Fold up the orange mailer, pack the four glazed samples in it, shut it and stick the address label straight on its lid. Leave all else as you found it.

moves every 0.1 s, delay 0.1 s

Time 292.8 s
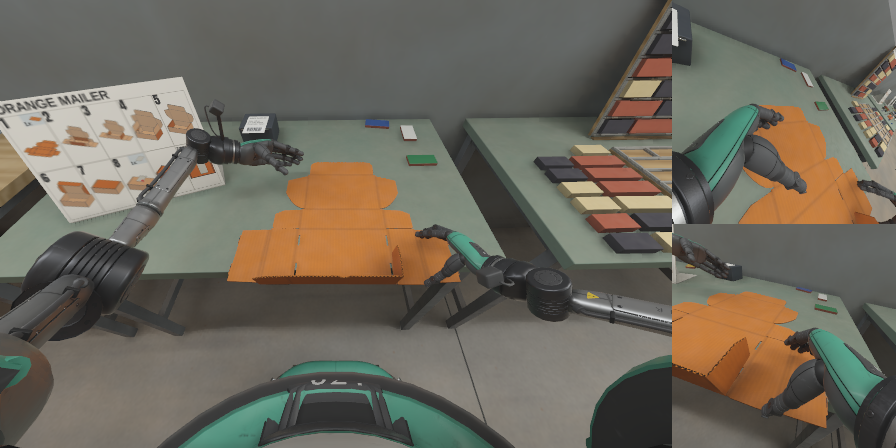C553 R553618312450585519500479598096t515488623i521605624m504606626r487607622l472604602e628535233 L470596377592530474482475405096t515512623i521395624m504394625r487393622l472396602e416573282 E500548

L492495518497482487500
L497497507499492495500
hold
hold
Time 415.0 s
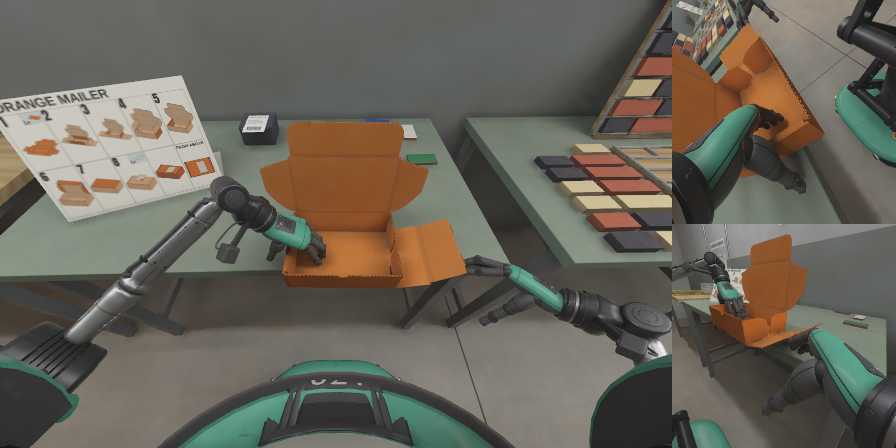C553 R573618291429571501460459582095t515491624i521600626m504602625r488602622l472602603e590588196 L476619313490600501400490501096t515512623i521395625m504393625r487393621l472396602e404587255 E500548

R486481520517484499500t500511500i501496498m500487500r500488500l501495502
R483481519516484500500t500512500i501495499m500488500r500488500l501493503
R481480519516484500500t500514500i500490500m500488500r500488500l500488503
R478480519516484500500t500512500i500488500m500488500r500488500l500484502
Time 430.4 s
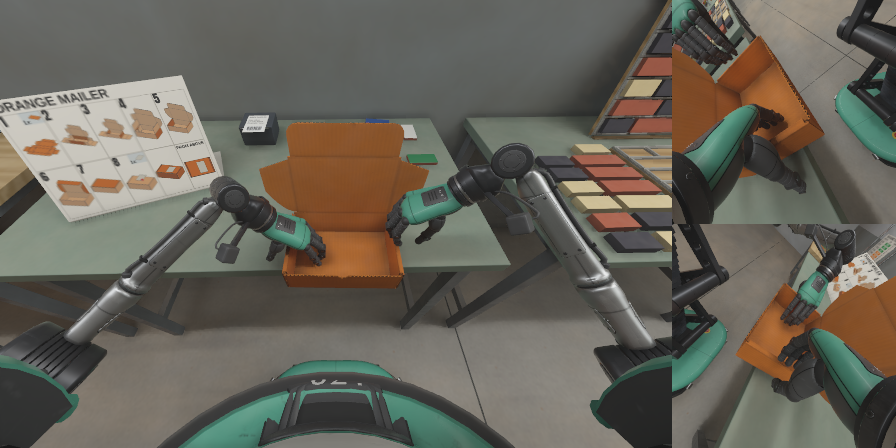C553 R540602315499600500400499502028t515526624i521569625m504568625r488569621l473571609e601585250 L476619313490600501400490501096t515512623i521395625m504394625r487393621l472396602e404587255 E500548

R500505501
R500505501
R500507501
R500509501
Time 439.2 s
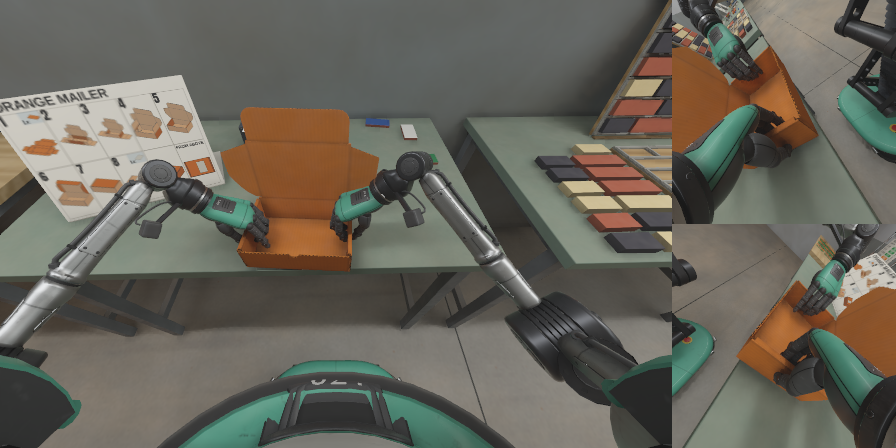C553 R506613325497600499400497497005t516536624i521555625m505555624r488553622l474553609e579590267 L445615323502600499400502498020t515457623i521408628m504436625r488423622l472421609e393579250 E500548

R455498517501498500500 L457499513500498500500m501509496r500501500
R459499515501498501500e476485523 L461499513500498500500
R467499512l499501500e486482521 L469499510
R474499510501499501500e488485517 L476498508500499501500m500508497r500499500
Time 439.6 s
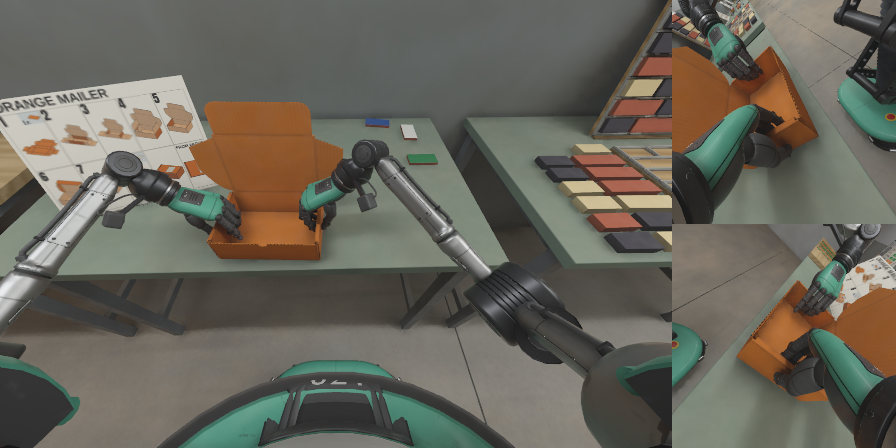C553 R488613333497600499400497494005t515535624i521555625m505555624r488553621l474554609e566585277 L427616329502600498400502495020t515457623i521408628m504437625r488423622l472421609e390576251 E500548

R478499508 L479499507501498501500
R478499507 L479500507
R477499508500499501500 L479499507500499500500r500501500
R477500508 L479500507500499500500
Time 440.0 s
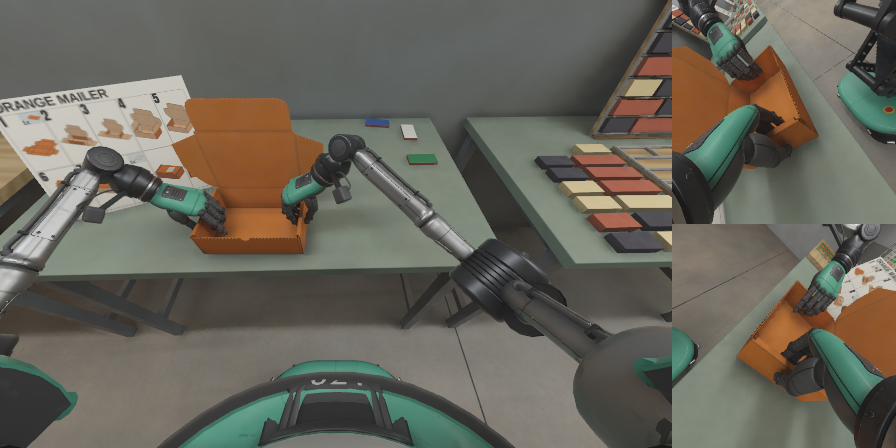C553 R478613337497600499400497493005t515536624i521555625m505555624r488553621l473555609e559580283 L417615332502600499400502493020t515457623i521408628m504436625r488422622l472421609e389574252 E500548

R478501508 L480500507
R483500506501499500500 L484500505500499500500r500499500
R491499503 L492500503
hold
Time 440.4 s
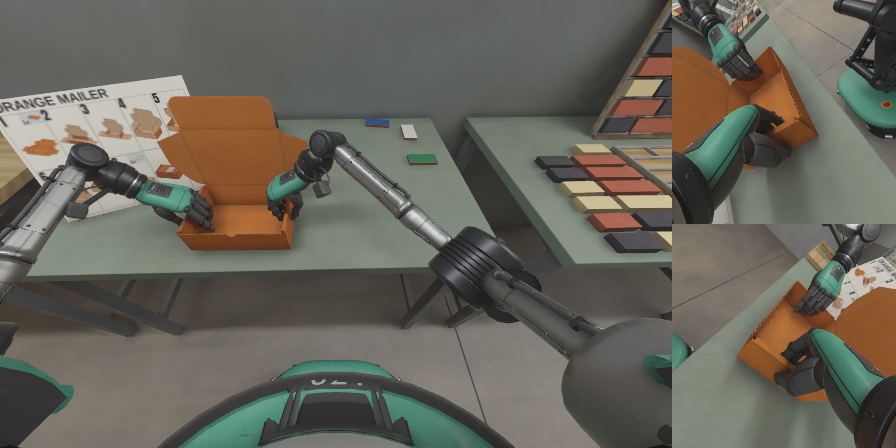C553 R470613340497600499400497491005t515535624i521555625m505555624r488553621l473555609e551576286 L408616335502600499400502492020t515457623i521408628m504437625r488423622l472421609e389572255 E500548

R500500500 Lr500501500
hold
Rt499510497i499495498m500498499r500499499 Lt501493497m500505498
Rt500501500i500499500m500499500r500499500 Lt500499500m500501500r500499500
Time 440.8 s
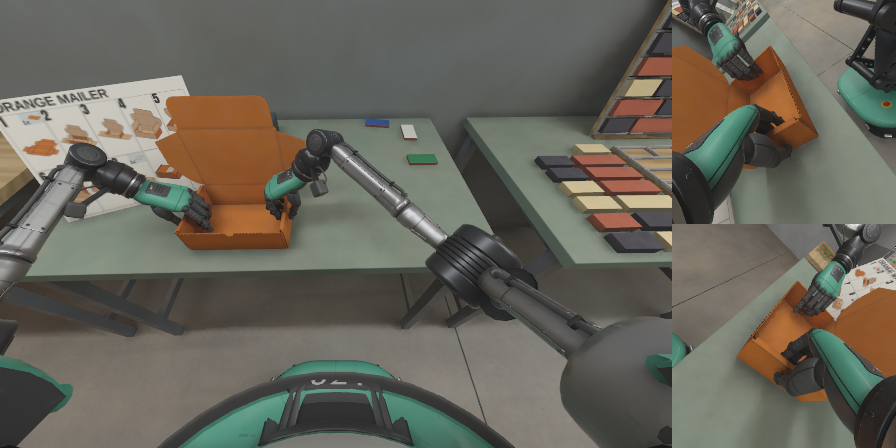C553 R469613341497600499400497491005t515535624i521555625m505555624r488553621l473555609e550576286 L408616335502600499400502492020t515457623i521408628m504437625r488423622l472421609e389572255 E500548

Rt500499500i500501500m500501500r500501500l500501500 Lt500501500i500499500m500499500r500498500l500499500
Rt500499500i500502500m500502500r500502500l500502500 L501499500t500501500i500498500m500498500r500497500l500498500
Rt500499500i500502500m500503500r500503500l500503500 Lt500501500i500497500m500497500r500497500l500497500
Rt500498499i500503500m500503500r500503500l500503500 Lt500502500i500497500m500497500r500496500l500497500
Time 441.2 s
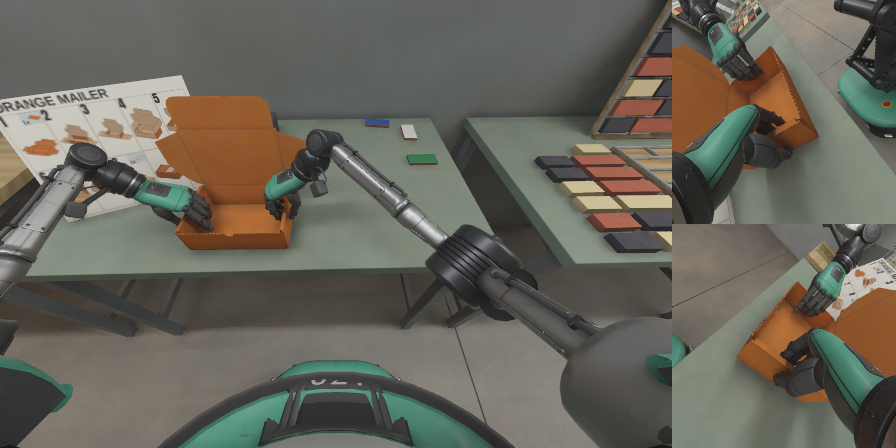C553 R469613341497600499400497491009t515533625i521557625m504556625r488554621l473556609e550576286 L408616335502600499400502492024t515460624i521406628m504435626r488422622l472420609e389572255 E500548

Rt500493499i500508500m500509500r500509500l500511500 Lt500514500i500495499m500489500r500492500l500492500
Rt500488499i500514500m500513500r500515500l500512501 Lt500528500i500492498m500482500r500488500l500489499
Rt500484500i500517500m500517500r500519501l499515501 Lt500532501i500492498m500481500r500486500l500488497
Rt500483500i500518500m500518500r500519501l499520501 Li500495498m500487499r500492500l500494498
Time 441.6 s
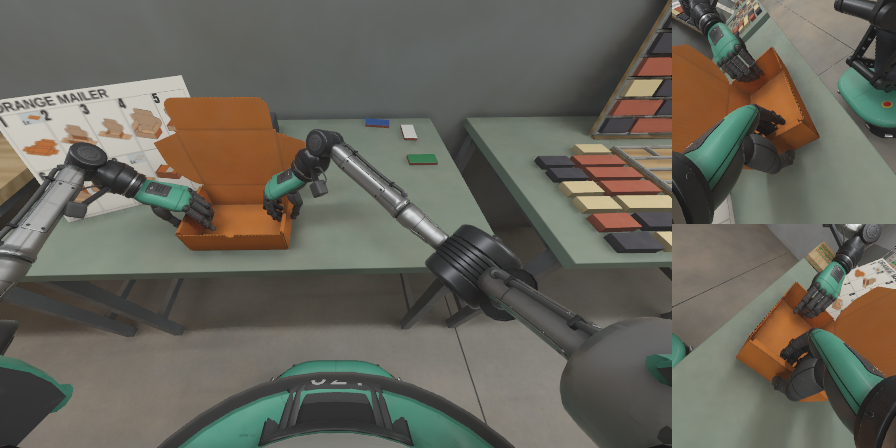C553 R469613341497600499400497491024t515526624i521565625m504565625r487564621l473566609e550576286 L408616335502600499400502491046t515473624i521401626m504424626r487413622l472411609e389572255 E500548

Rt500483501i500518500m500517501r500514501l499520499 Li500497499m500494500r500498500l500498499
Rm500513500r500513500l501514499 Li500497499r500503500l500502501
Lr500504500l500503501
Rt500498500m500503500l501502500 Lr500504500l500503501
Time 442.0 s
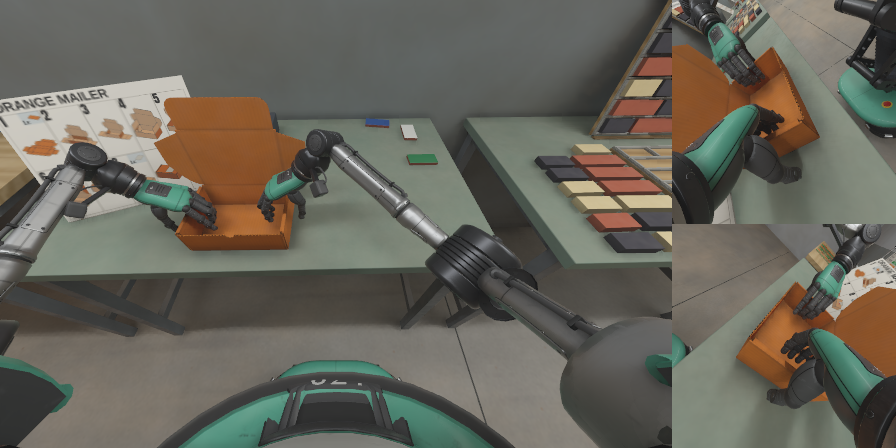C553 R469613341497600499400497491066t515506625i521587625m504586625r487585622l472589609e550576286 L408616335502600499400502491077t514495625i521396625m504411625r487406622l472405607e389572255 E500548

Rl500501500
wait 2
Ll500501500
hold
Ll500501501
Li500502501l500501501
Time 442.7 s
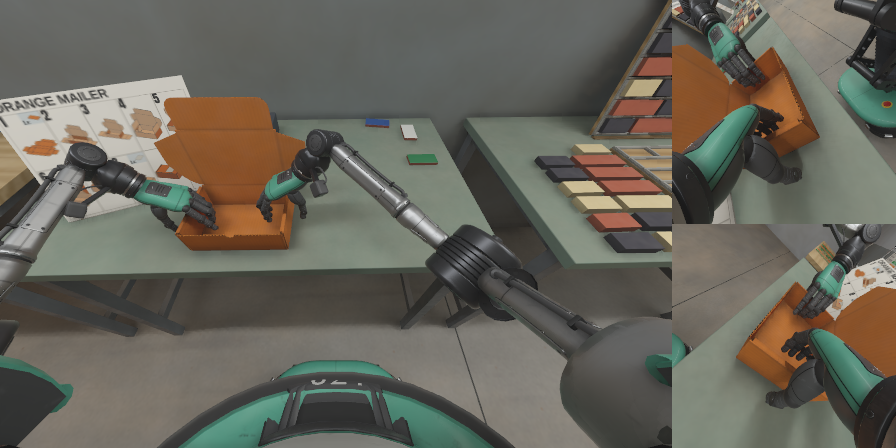C553 R469613341497600499400497491070t515504625i521589625m504589625r487589622l473591608e550576286 L408616335502600499400502491078t514496625i521394624m504411626r487410622l473409608e389572255 E500548

Li500503501
Li500504501l500499500
Li500504501
Li500504500
Li500504500
Li500504500
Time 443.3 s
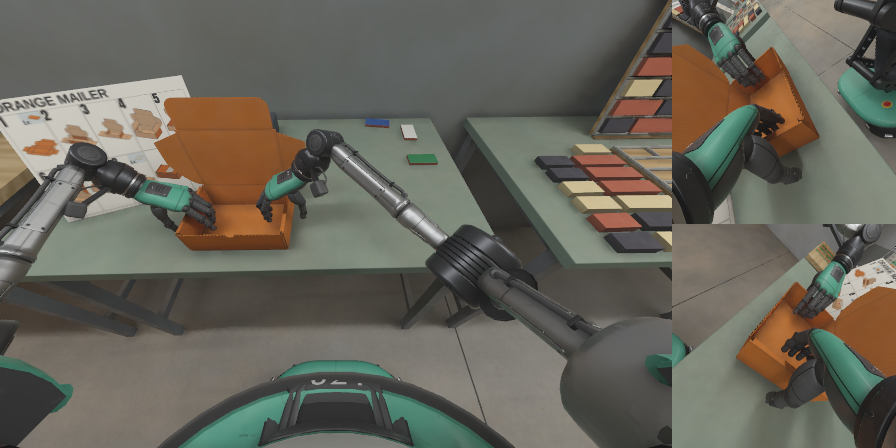C553 R469613341497600499400497491070t515504625i521589625m504589625r487589622l473591608e550576286 L408616335502600499400502491075t514496625i521401626m504411626r487410622l473410609e389572255 E500548

Li500503500
Li500504500
Li500504500
Li500504500
Li500503500
hold
Li500501500
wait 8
R500488500 L500489500
